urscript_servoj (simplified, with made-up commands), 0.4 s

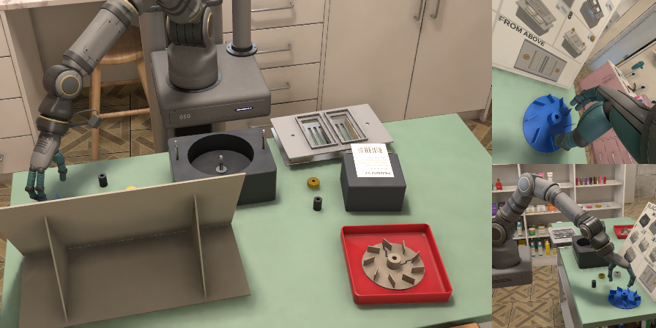R joints 23 34 -25 88 34 26 -27, 487 -360 855, 0 0 -100, 78 -63 0, 56, tips 13 5 104, 20 74 105, 5 74 105. Torso joints 444. Base. Camera 1562 -182 1748, -75 16 -64, 21 98 0
servoj([0.4034, 0.6017, -0.4422, 1.5324, 0.5990, 0.4592, -0.4788])
rq_move(77)
set_thumb([0.013, 0.005, 0.104])
set_index([0.020, 0.074, 0.105])
set_middle([0.005, 0.074, 0.105])
set_torso([0.444])
set_base([0.000, 0.000, 0.0000])

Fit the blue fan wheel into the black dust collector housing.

servoj([0.4067, 0.6903, -0.4186, 1.4700, 0.6159, 0.4294, -0.4594])
